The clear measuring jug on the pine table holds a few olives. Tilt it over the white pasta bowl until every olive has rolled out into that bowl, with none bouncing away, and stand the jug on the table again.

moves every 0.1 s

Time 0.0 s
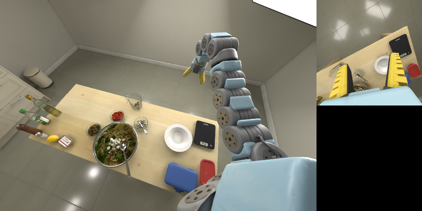C559 R560641384499600505587503450092e566583325

hold
B500496503
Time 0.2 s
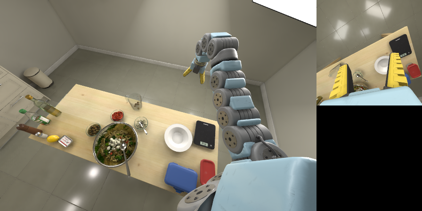C559 R560641384499600504587503450092e566583325

B500487511
B500474521
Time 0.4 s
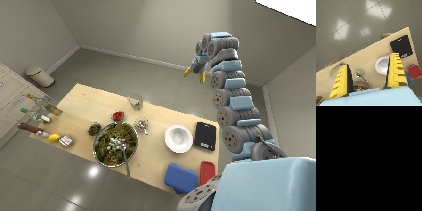C559 R560641384499600504587503450092e567583324

B499462531
B498452539
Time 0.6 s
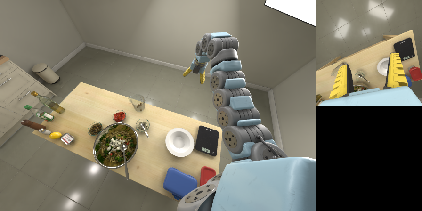C559 R560641384499600504587503450092e567583323

B497445545
B495440549
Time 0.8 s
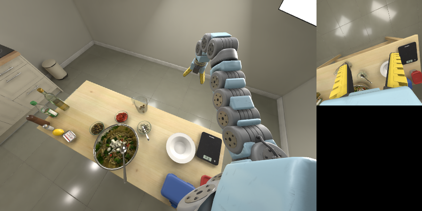C559 R560641384499600504587503450092e567583322

B492439550
B490441549
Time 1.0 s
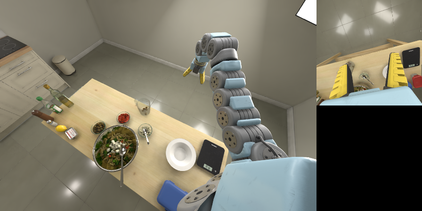C559 R560641384499600504587503450092e566583322

B489446545
B488454539
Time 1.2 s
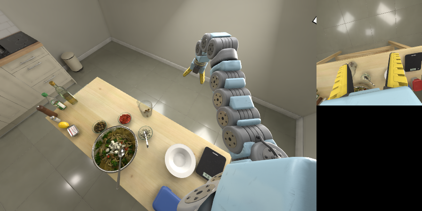C559 R560641384499600504587503450092e566583323

B489464531
B492475522
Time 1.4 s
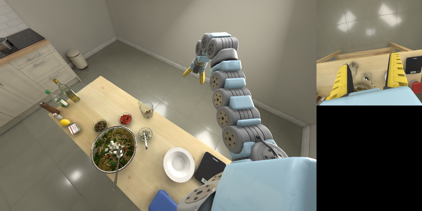C559 R560641384499600504587503450092e566583324

B496487512
hold
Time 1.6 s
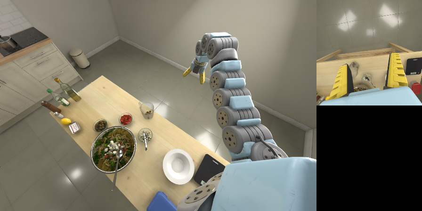C559 R560641384499600504587503450092e566583325

hold
hold
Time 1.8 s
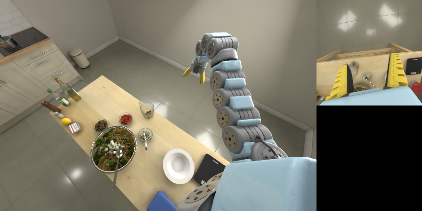C559 R560641384499600504587503450092e566583325

hold
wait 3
R498500501
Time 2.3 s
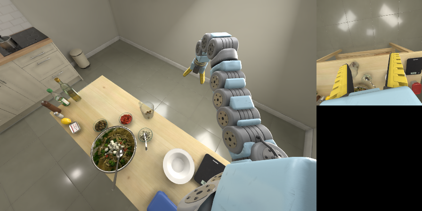C559 R560641384499600504587503450092e566583325

R496500503
R495501504501500500500
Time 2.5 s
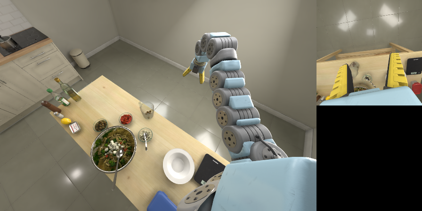C559 R559641385499600504587503450092e566583326

R494501505
R491501506
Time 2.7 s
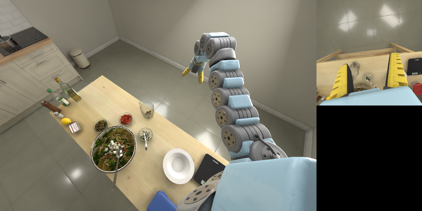C559 R558642386499600505587503450092e565583327

R489501507501501500500e490505505
R489502507e489507506
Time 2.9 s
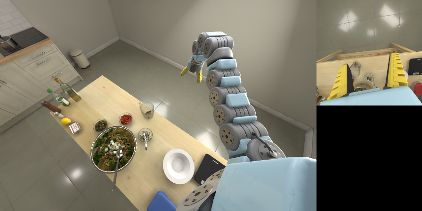C559 R556642388499600506586504449092e563584328

R485504508501500501500e489506506
R484503510502500501500e489505506
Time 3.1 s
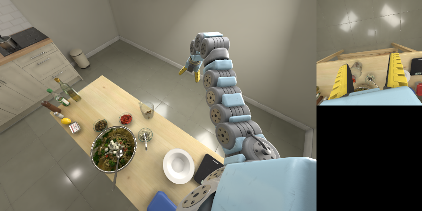C559 R552643389498600506586505449092e560585329

R483504510502501500500e485507506
R481504511502501500500e484506507
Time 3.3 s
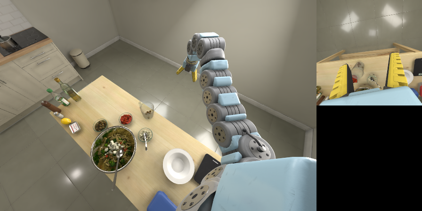C559 R549644392498600508586506449092e557587331

R479505511e483505507
R477506511502501500500e481508507
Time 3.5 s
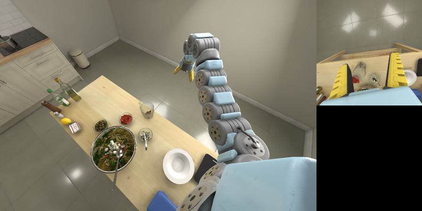C559 R544645394498600508586506449092e553588333

R475507510e479509507
R475508509502501500500e479510507
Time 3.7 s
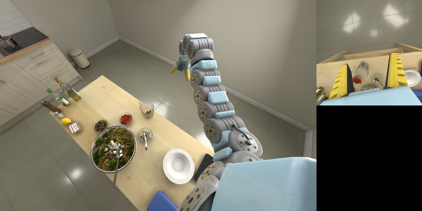C559 R539646396498600509585507448092e549589335

R473510509e477511506
R472512508501501500500e475513507
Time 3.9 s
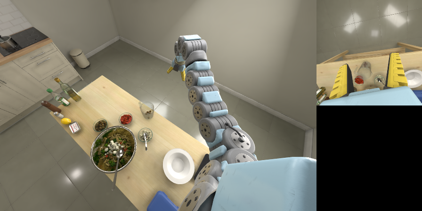C559 R532649398498599510585507448092e544592336

R471511508e474512506
R469513507502501499500e472513504
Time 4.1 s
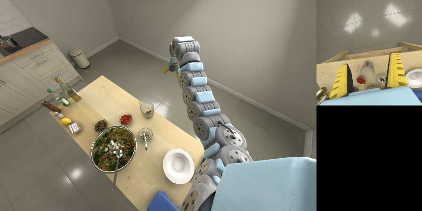C559 R526651400498599511584508447092e538595338

R470514506e471515503
R468516503501501499500e471514501
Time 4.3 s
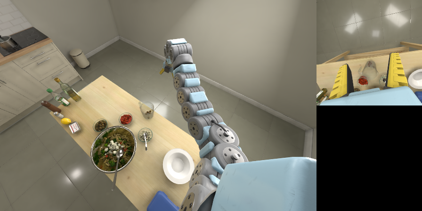C559 R519654401499599512584508447092e532598338

R468517502501502498500e469515501
R467517501501502498500e468515499
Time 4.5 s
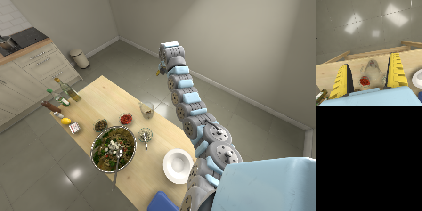C559 R512658402500599512583507445092e525601339

R467517500501501498500e468516498
R470517498502501497500e468517496
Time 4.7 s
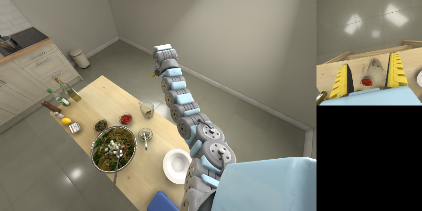C559 R505662402502599513583506444092e518604339

R468519495501501497500e466519493
R469521494501501497500e468518493
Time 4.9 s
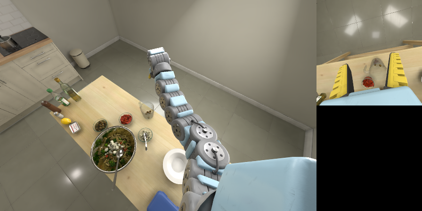C559 R498666401504599513583504444092e511608338

R470520493501501497500e469518491
R472519491501501496500e468518491
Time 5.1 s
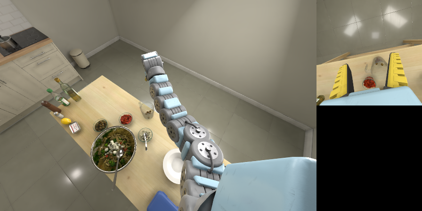C559 R491671399506599514582503443092e504612336

R471519490502500496500e468519488
R474520489502500496500e471519487
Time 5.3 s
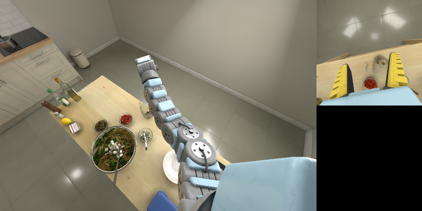C559 R485675397509598515582501443092e497616334

R475519488502500495500e470519485
R476517488503500495500e472517485
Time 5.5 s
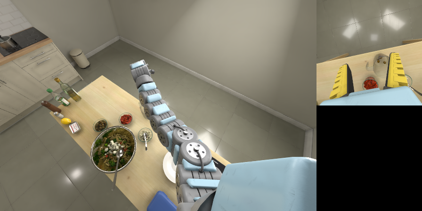C559 R479680394513598516582499443092e491620331

R477516488503500495500e473517483
R479516487503500495500e474517484
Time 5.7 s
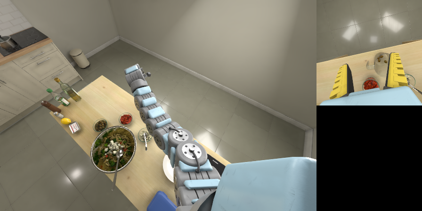C559 R474683392516597518582497443092e485623327

R481515487503500495500e476517484
R483515486503499495500e478517482
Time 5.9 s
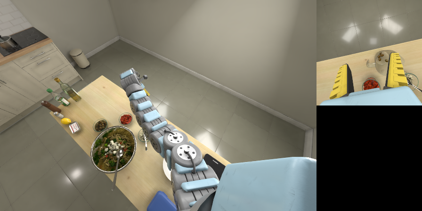C559 R470686389520596520582495443092e480627324

R483513487503499496500e480516484
R485511488503500496500
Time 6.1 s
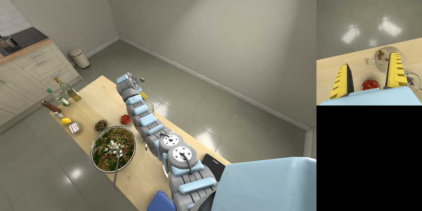C559 R466690385523595522582493443092e475631320

R486509489504499495500
R487509488504499495500
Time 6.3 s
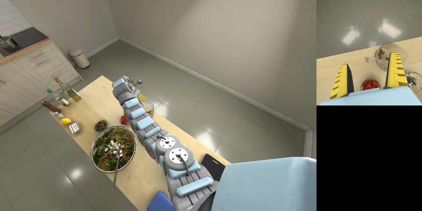C559 R463692383526593525582492443092e472633316

R488509488503499496500
R490507490503499497500
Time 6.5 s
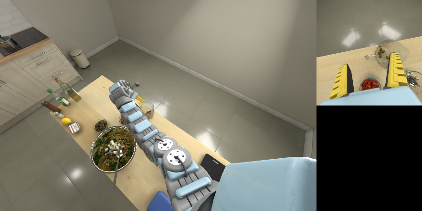C559 R460694380529592527582491444092e469635313

R492506491503499497500
R492505491503499497500
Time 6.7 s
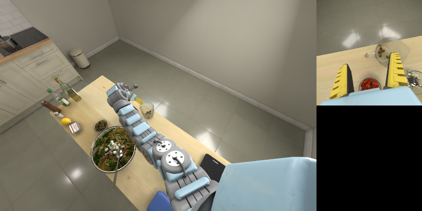C559 R458695378531591529582490444092e467638309

R492503492503499497500
R493503493503499497500
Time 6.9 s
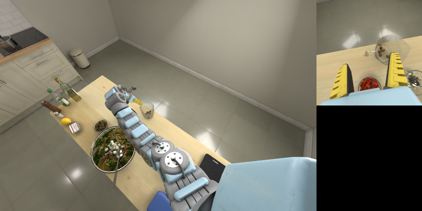C559 R457696377532589532583490444092e465639307

R495503494503499497500
R496503495
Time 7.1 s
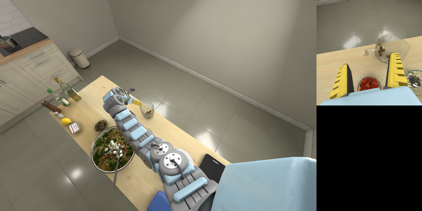C559 R456696375534588534583489445092e463640304

R496502496501499499500
R497501497502499498500
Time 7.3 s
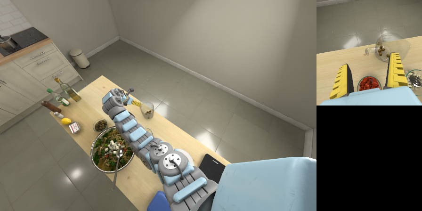C559 R454697374534587535583489445092e462641303

R498502497
R499501498
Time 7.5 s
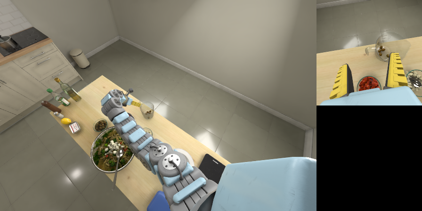C559 R454697374536586536583489445092e461642302

Re501505499
hold
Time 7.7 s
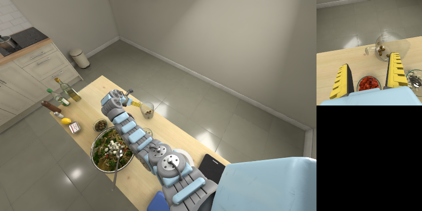C559 R454697374535586536583489445092e462643302

R500500500
hold
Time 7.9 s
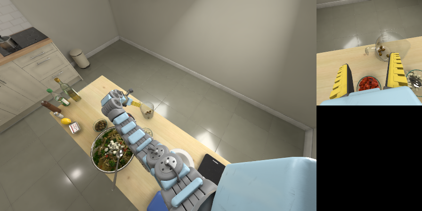C559 R454697374535586536583489445092e462643302

hold
hold
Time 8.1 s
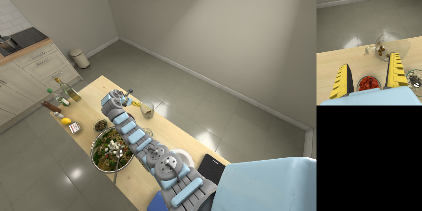C559 R454697374535586536583489445092e461643302

R504507502500501500493
R509515505500502500500
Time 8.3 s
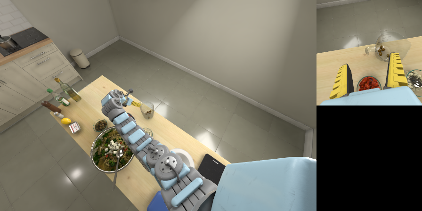C559 R454698374536586536583489445092e462643302

R513523508
R513528511500501500500
